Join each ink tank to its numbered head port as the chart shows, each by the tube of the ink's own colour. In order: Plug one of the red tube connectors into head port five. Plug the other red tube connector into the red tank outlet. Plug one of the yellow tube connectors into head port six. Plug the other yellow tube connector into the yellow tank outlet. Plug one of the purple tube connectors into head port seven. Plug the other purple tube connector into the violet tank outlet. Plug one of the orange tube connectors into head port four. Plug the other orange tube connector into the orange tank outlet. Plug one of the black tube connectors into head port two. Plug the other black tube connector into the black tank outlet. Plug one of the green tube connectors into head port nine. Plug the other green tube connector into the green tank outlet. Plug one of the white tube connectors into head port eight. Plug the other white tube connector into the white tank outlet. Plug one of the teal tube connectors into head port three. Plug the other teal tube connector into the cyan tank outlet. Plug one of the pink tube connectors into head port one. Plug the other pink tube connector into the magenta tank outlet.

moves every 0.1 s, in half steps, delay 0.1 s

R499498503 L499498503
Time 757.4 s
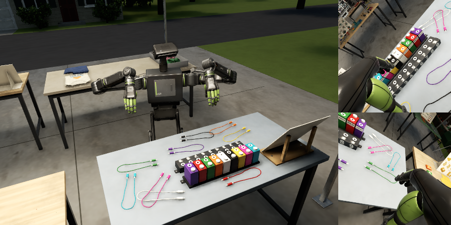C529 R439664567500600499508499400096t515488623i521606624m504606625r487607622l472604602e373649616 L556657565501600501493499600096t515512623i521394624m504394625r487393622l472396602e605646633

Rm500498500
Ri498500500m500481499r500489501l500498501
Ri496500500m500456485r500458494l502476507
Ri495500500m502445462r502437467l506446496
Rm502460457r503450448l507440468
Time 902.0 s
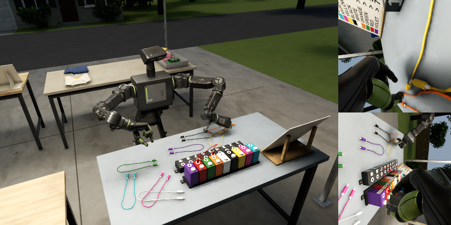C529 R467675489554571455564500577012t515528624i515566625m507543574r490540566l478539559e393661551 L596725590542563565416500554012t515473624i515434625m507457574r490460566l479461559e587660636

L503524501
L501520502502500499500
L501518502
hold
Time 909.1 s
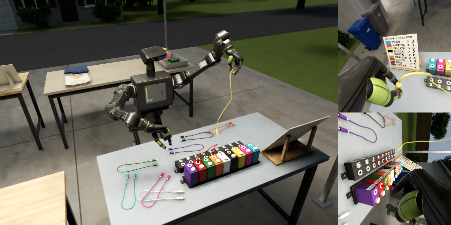C529 R491677483550570450571500571012t515528624i515566625m507543574r490540566l478539559e413659548 L597617576490598483411499546002t515466624i516442626m507455565r490458558l478458552e577618654

L597494525466500517500t501491498i501509497
L602500526466500517500t501493498i501507498r500500499
L602506526468500516500e521534526
L595522524467498515500
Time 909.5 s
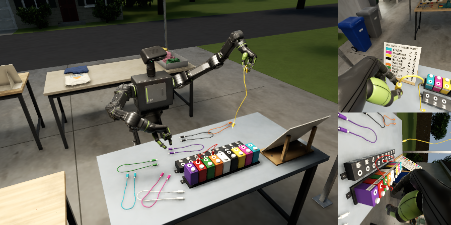C529 R491677484550571450571500571012t515528624i515566625m507543574r490540566l478539559e413659548 L618615580478588459411499546002t515465624i516442626m507455564r490457556l478458551e583625661

L583544522469498514500t501491498i502510497
L554572514478500510500t501490497i502511496
L528592506487500505500t501494498i501507497
L499598498
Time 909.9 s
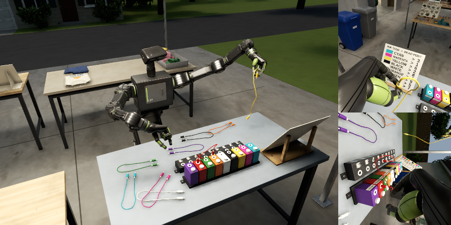C529 R491677484550571450571500571012t515528624i515566625m507543574r490540566l478539559e413659548 L634628583470577443411500546001t515465624i516443625m507455564r490457556l478458551e589637668

L481598494498498501500t501493498
L465594487500498500500r500500501
L452588480
L436576473i501507498e500524528
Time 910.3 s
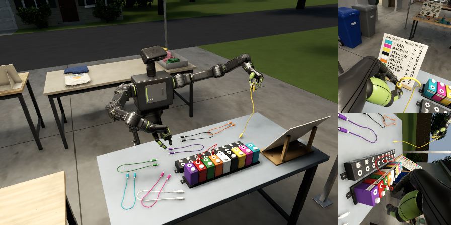C529 R491677484550571450571500571012t515528624i515566625m507543574r490540566l478539559e413659548 L629650580471576442411500545002t515466624i516442625m507455564r490457557l478458551e593651679

L426566468500498500500l501500501
L416554465m500500501
L413550462502498499500
L413548462
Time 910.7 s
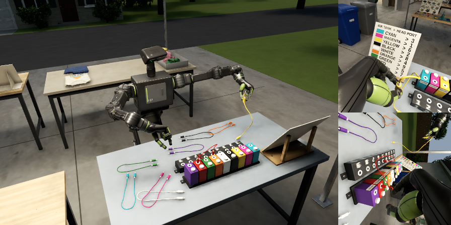C529 R491677484550571450571500571012t515528624i515566625m507543574r490540566l478539559e413659548 L613664573471576441410500544002t515466624i516442625m507455564r490457557l478458552e592656684

L412550460502498499500
L415548462
L413548462501498502500e503490463
L412548460501498502500e502484454
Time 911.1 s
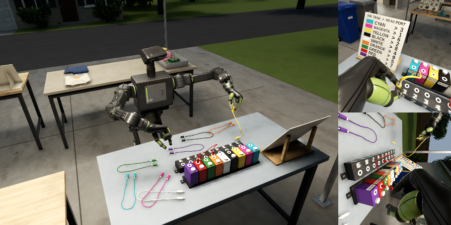C529 R491677484550571450571500571012t515528624i515566625m507543574r490540566l478539559e413659548 L595676565473577442410500543002t515466624i516442625m507455565r490457557l478458552e593656680

L414546458500498500500
L413544456502496499500
L412542454502494499500
L413538452502494499500
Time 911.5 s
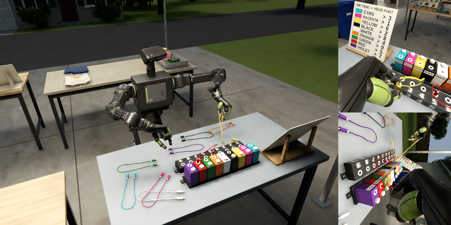C529 R491677484550571450571500571012t515528624i515566625m507543574r490540566l478539559e413659548 L576686555474577442409500541002t515466624i516442625m507455565r490457557l478458552e593653668

L413536450502494499500e481488400
L414534447502492499500e470484392
L413532445502492499500
L414534447504492499500
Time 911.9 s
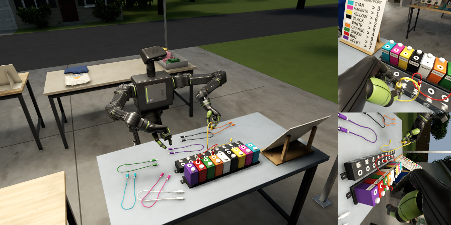C529 R491677484550571450571500571012t515528624i515566625m507543574r490540566l478539559e413659548 L557695544478578442407500536002t515466624i516442625m507455565r490457557l478458552e589651646

L416532448504492499500
L427526455502494499500e448506413
L444520465500496500500e457502437
L470510483e474502465
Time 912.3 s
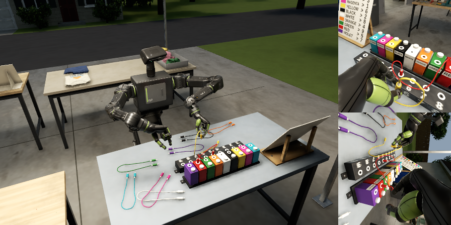C529 R491677483550571450571500571012t515528624i515566625m507543574r490540566l478539559e413659548 L541702533481580442405500531002t515466624i516442625m507455565r490457557l478458552e579652625

L493502498e491506488
L501498504500500500500
hold
hold
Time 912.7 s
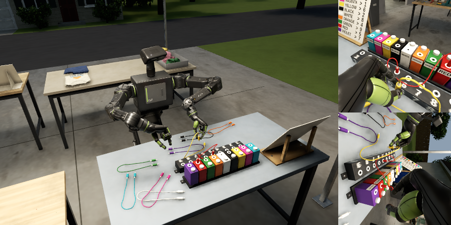C529 R491677484550571450571500571012t515528624i515566625m507543574r490540566l478539559e412659548 L538703531482580442405500530002t515466624i516442625m507455565r490457557l478458552e576652620

hold
hold
R499498503
hold
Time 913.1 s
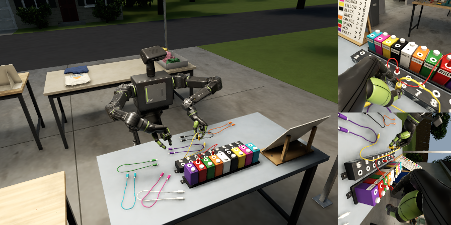C529 R491677483550571450571500571012t515528624i515566625m507543574r490540566l478539559e412659548 L539703531481580442405500530002t515466624i516442625m507455565r490457557l478458552e576652621

L499498503
hold
hold
hold
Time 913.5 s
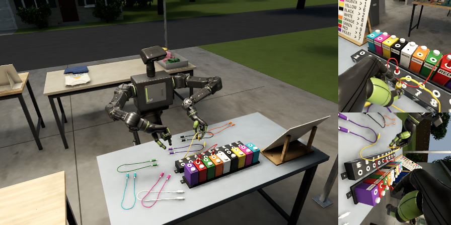C529 R491677483550571450571500571012t515528624i515566625m507543574r490540566l478539559e413659548 L538703531482580442405500530002t515466624i516442625m507455565r490457557l478458552e576652621

L503504490498492501500
L509514478496484501500
L513520465496478500500
L514524458494474500500
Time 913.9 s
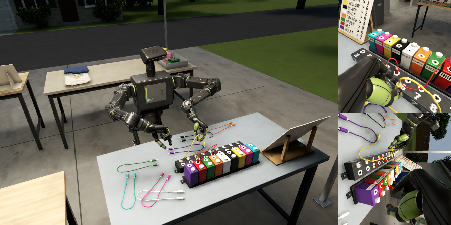C529 R491677483550571450571500571012t515528624i515566625m507543574r490540566l478539559e413659548 L540705528486579440403500523002t515466624i516442625m507455565r490457557l478458552e574654618

L515528454492472501500e458522456
L515528456494472500500t502493498i501508498
L514522463494476500500
L511520468496484500500i501507498m500500499
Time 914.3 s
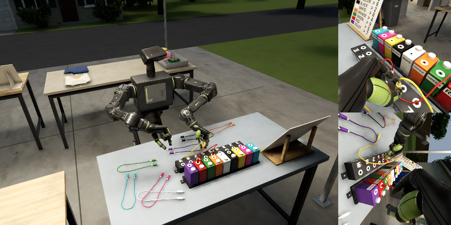C529 R491677483550571450571500571012t515528624i515566625m507543574r490540566l478539559e413659548 L544712517498576435400500503002t515466624i516442625m507455565r490457557l478458552e566659609

L510518477498492501500
L509514484t501493498
L505504492
Lm499500501
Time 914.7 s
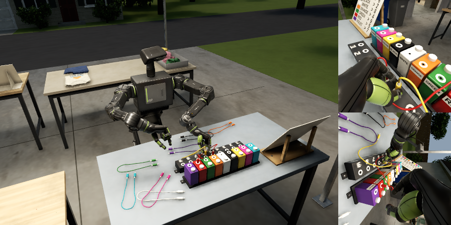C529 R491677483550571450571500571012t515528624i515566625m507543574r490540566l478539559e413659549 L546715512502575434400500497002t516466624i516442626m507455564r490457557l478458552e561663605

hold
hold
L501502504
L504506505
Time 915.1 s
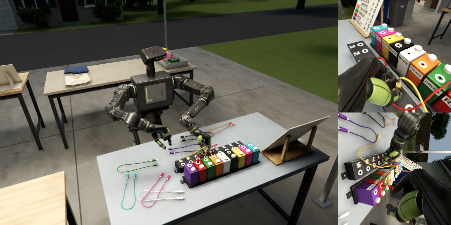C529 R491677483550570450571500571012t515528624i515566625m507543574r490540566l478539559e412659548 L546715512502575434400500497002t516466624i516442626m506455565r490457557l478458552e561663605

L503508503502500499500
L501506502
L499506503
L499506503
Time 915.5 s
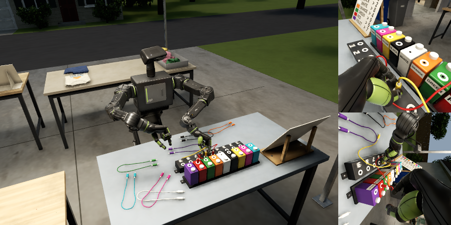C529 R491677483550571450571500571012t515528624i515566625m507543574r490540566l478539559e413659549 L546717512502576434400500497002t516466624i516442626m506455565r490457557l478458552e561664605

L501504502
Lt500493498i501508497
Lt500491498i501509497m500500499r500500499l500500499
Lt500489497i501511496
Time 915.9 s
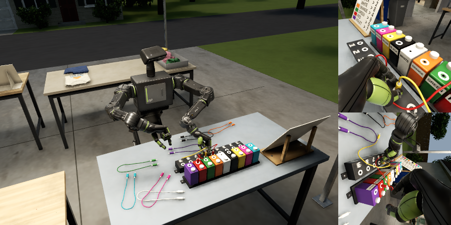C529 R491677483550570450571500571012t515528624i515566625m507543574r490540566l478539559e413659548 L546718512502575434400500497002t516466624i516443625m506455565r490457557l478458552e560665605

Lt501485495i503515494
L500506504t502476490i505523489
L499510503t503470486i506530485
L501514502t503470486
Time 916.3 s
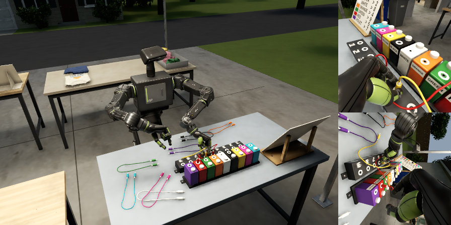C529 R491677483550570450571500571012t515528624i515566625m507543574r490540566l478539559e413659549 L546718512502575434400500497000t516464624i516443625m506455564r490457557l478458551e560665605

L499516503i506530484m500500499
L499518503t502470486r500500499e494504496
L499518503t502470486
L499518503
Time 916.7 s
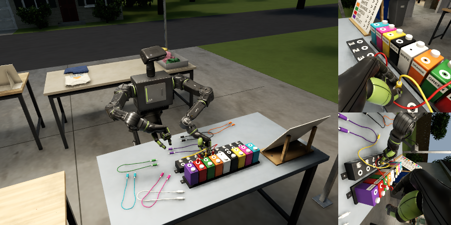C529 R491677484550570450571500571012t515528624i515566625m507543574r490540566l478539559e413659548 L546720512502575434400500497000t517464624i516443625m506455563r490457556l478458551e560665604

hold
hold
L499520503
L497522503
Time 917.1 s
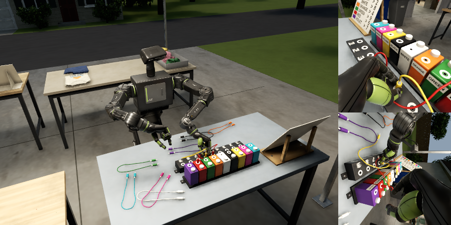C529 R491677484550570450571500571012t515528624i515566625m507543574r490540566l478539559e413659548 L546720512502575433400500497000t517464624i517443625m506455563r490457556l478458551e560665604

hold
L496514501
L498514501
hold
L498516501
L501516502
L499516503
hold
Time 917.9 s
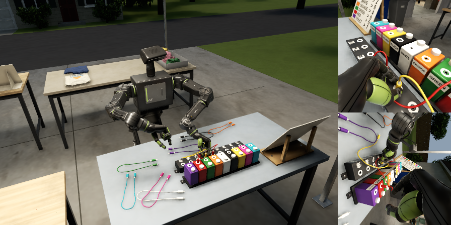C529 R490677484550570450571500571012t515528624i515566625m507543574r490540566l478539559e413659548 L546721512502575433400500497000t517464624i517443625m506455563r490457556l478458551e560666604

hold
R501498502
L498508501
L498500501
L498498501
hold
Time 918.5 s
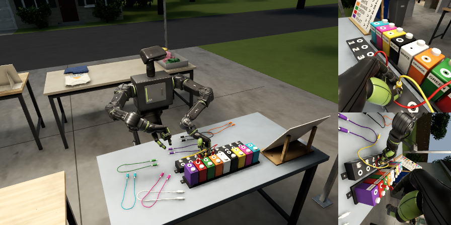C529 R491677483550571450571500571012t515528624i515566625m507543574r490540566l478539559e413659548 L546721512502575434400500497000t516464624i516443625m506455563r490457556l478458551e560666604

hold
Li506530484
Lt502478491i504522490m500500502r500501502l500501501
Lt500495498i501505497m500500504r500501504l500501503
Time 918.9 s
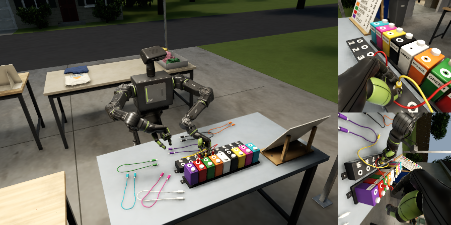C529 R491677483550571450571500571012t515528624i515566625m507543574r490540566l478539559e413659548 L546721512502575434400500497000t516464624i516443625m506455563r490457556l478458551e560666604

Lt499507500i499492500m500502508r500502508l501503506
Lt499509501i499491500m500501509l501502507
Lt499510501i499491501
Lt500505501i500496501m500500502r500500502
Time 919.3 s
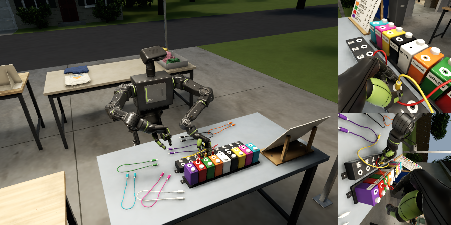C529 R491677483550571450571500571012t515528624i515566625m507543574r490540566l478539559e412659548 L546721512502576434400500497009t515470624i515435625m506457572r490460564l479462558e560666604

Lm500500501r500500502
L501498504i500501500
hold
Lt500499500
hold
L500496504t499499499
L499486515500506500500
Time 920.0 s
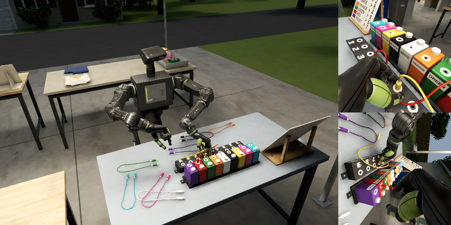C529 R490677483550570450571500571012t515528624i515566625m507543574r490540566l478539559e412659548 L546721512502575434400500497013t516473625i515433626m506457574r490460566l479461559e560666604

L500474528500514500500
L501466536502520499500
L498464539508522499500e539468535
L493466539515526499500e531462531
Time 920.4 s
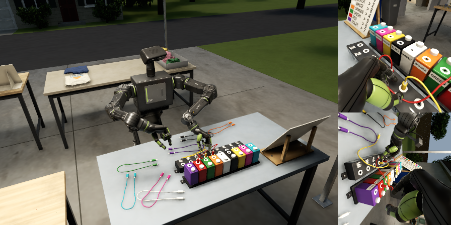C529 R491677483550570450571500571012t515528624i515566625m507543574r490540566l478539559e412659548 L545716518495577436400500508013t515473624i515433626m506457574r490460566l479461559e566662609

L488470537520528497500
L487472535524528495500
L489472534526526495500
L493476533529520491500
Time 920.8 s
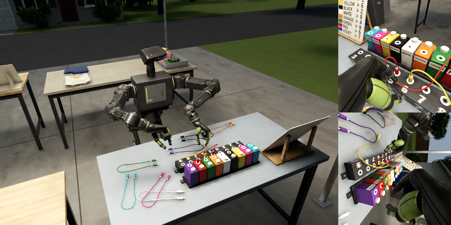C529 R491677483550570450571500571012t515528624i515566625m507543574r490540566l478539559e413659549 L543710526486586451404500528013t515473624i515433626m506457574r490460566l479461559e572655615

L499482530530514489500
L501490525532508488500
L506496521534502487500
L508500521536498487500
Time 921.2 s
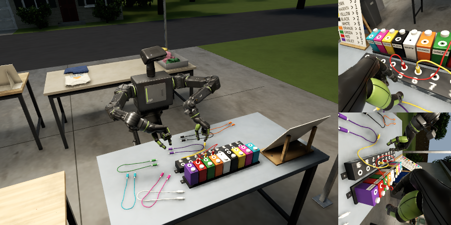C529 R491677483550570450571500571012t515528624i515566625m507543574r490540566l478539559e413659549 L543708533490596473407500537013t515473624i515433626m506457574r490460566l479461559e572649616

L508502522534498487500e469482475
L508502522534498487500
L510500520534498487500
L510502520536498487500
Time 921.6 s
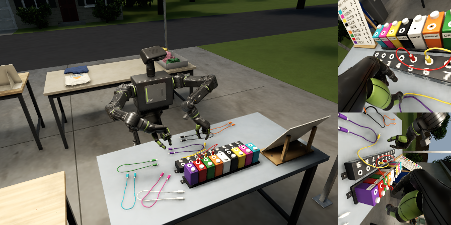C529 R491677483550571450571500571012t515528624i515566625m507543574r490540566l478539559e412659548 L545708538500600499407500536013t515473624i515433626m506457574r490460566l479461559e566645612

L510502520536498487500
L508504521534498487500
L508504522534498487500
L510504522534498487500
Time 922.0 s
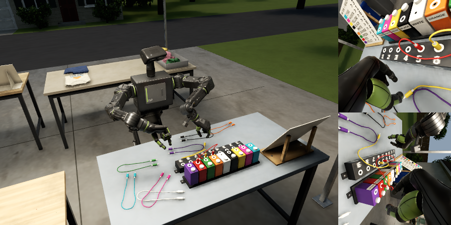C529 R491677483550571450571500571012t515528624i515566625m507543574r490540566l478539559e412659548 L548709543509596525406500534013t515473624i515433626m506457574r490460566l479461559e559645606

L510504522534498487500
L510506522534496487500
L510508520534498489500
L507520519531498491500
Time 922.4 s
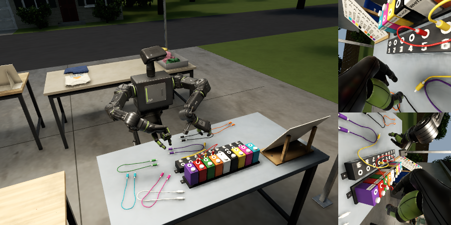C529 R491677483550571450571500571012t515528624i515566625m507543574r490540566l478539559e412659548 L550710548517586549405500532013t515473624i515433626m506457574r490460566l479461559e552648601

L506536517522498492500
L506546511511500496500
L502548506504500499500e485528489
L501530504
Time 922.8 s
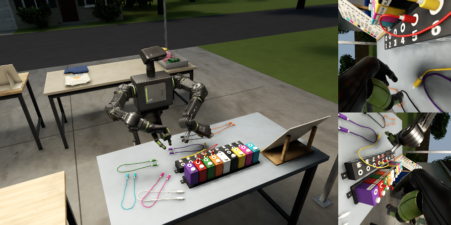C529 R490677483550571450571500571012t515528624i515566625m507543574r490540566l478539559e412659548 L552718551520577561405500532013t515473624i515433626m506457574r490460566l479461559e547655598

hold
hold
hold
L503498507494498502500
L505496513486494503500
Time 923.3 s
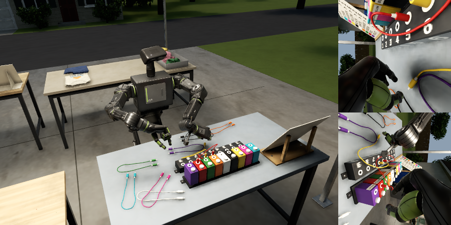C529 R490677483550570450571500571012t515528624i515566625m507543574r490540566l478539559e412659549 L552721551520577561405500531013t515473624i515433626m506457574r490460566l479461559e546656597

L505494519481488505500
L507492523477486507500
L507494523475486507500
L507494523474486505500e538480526
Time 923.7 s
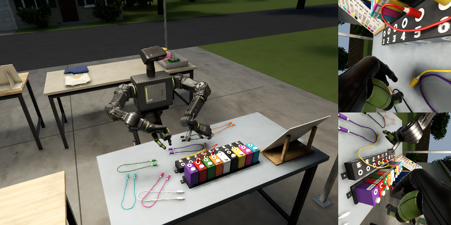C529 R491677483550570450571499571012t515528624i515566625m507543574r490540566l478539559e412659548 L552720554513585551403500524013t515473624i515433626m506457574r490460566l479461559e554653601

L505496519480490503500e525478521
L502500516486492503500e516484515
Le504492505
hold
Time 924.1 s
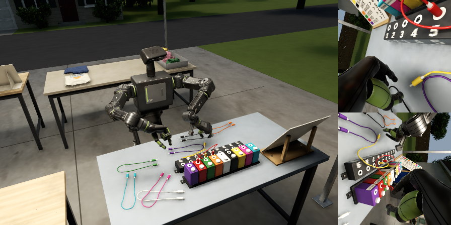C529 R491677483550570450571500571012t515528624i515566625m507543574r490540566l478539559e412659548 L553720557507592538401500516013t515473624i515433626m506457574r490460566l479461559e560649606

hold
hold
L497510486498502501500
L496524472
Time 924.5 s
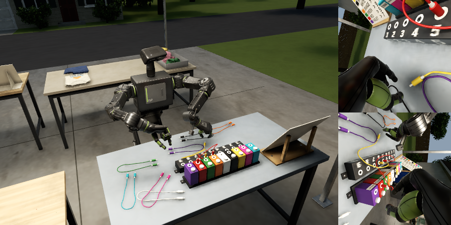C529 R491677483550571450571500571012t515528624i515566625m507543574r490540566l478539559e412659548 L553721557506592538401500516013t515473624i515433626m506457574r490460566l479461559e560648607

L495530470498502501500
L495530476
L498528488
L499524498500502500500
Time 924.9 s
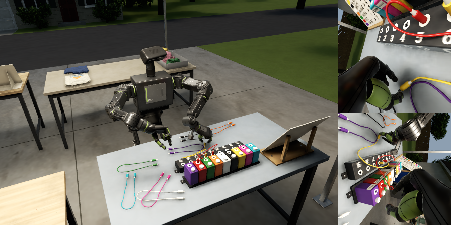C529 R491677483550571450571500571012t515528624i515566625m507543574r490540566l478539559e412659548 L552727551506593537401500517013t515473624i515433626m506457574r490460566l479461559e556654603

L501512504
hold
Lt501500501
hold
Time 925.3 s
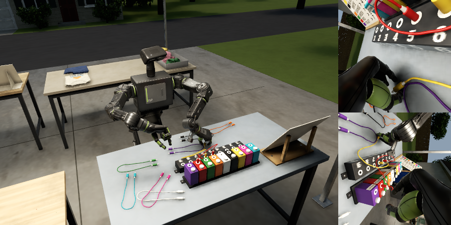C529 R491677483550570450571500571012t515528624i515566625m507543574r490540566l478539559e412659548 L552730551507593537402500518013t515473624i515433626m506457574r490460566l479461559e555656602

Lt500496500i500506499
Lt500495500i500506500
Lt500494500i500506500
Lt500495500i500505500
Lt500495500i501506500
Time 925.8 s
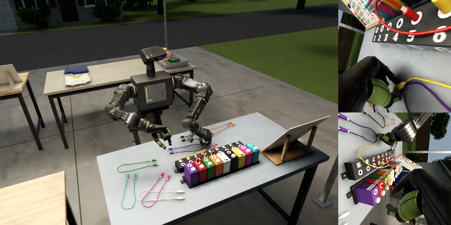C529 R491677483550571450571500571012t515528624i515566625m507543574r490540566l478539559e412659548 L552730551507593537402500518006t515468625i515439626m506457574r490460566l479461559e555656602

Lt500495500i501506500
Lt501496498i501505498
Lt501490497i501510496m500500498r500500498l500499498
L499500503t502484494i503515493m500500497r500500497l501500497
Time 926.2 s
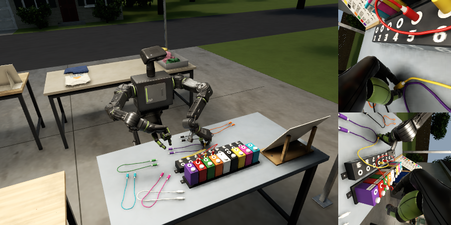C529 R491677483550571450571500571012t515528624i515566625m507543574r490540566l478539559e412659548 L552730551507593537402500518002t515466625i516442626m506457574r490460566l479461559e555656602

Lm500500497r500500497l501500497
Lt502483494i503515494m500500497r500500497l501499497
Lm500500497r500500497l501500498
L501498502m500500497r500500497l500500498
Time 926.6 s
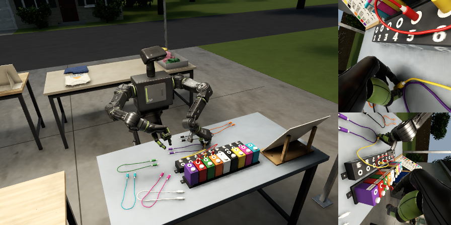C529 R491677483550570450571500571012t515528624i515566625m507543574r490540566l478539559e412659548 L552730551507593537402500518000t515465624i517443625m506456571r490460562l479461556e555656602

Lm500500497r500500497l500500498
hold
Lm500500497r500499497l500499498
hold
Lm500500497
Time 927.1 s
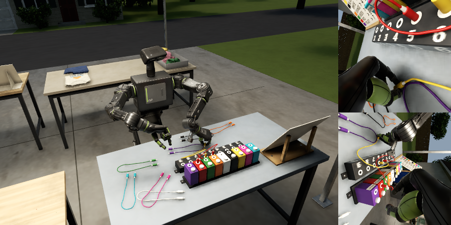C529 R491677483550571450571500571012t515528624i515566625m507543574r490540566l478539559e412659549 L552730551507593537402500518000t515465624i517443625m506456566r490459558l479460552e555656602

Lm500499498r499499499l500499499
L501496502
L501482502
L501466504m500499499r500498499l500499500
L510462509498508501500
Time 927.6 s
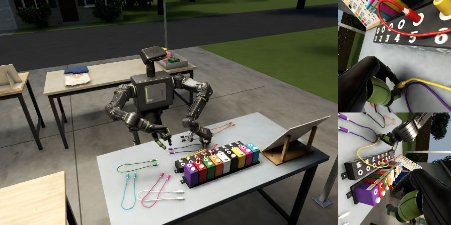C529 R491677483550571450571500571012t515528624i515566625m507543574r490540566l478539559e412659548 L552728550507593537402500518001t515465624i517443625m506455563r490458557l478459551e555655602

L522468513498518501500
L534480515499526498500e532474528
L541492519500530500500e539478535
L544496520500532500500e543482539
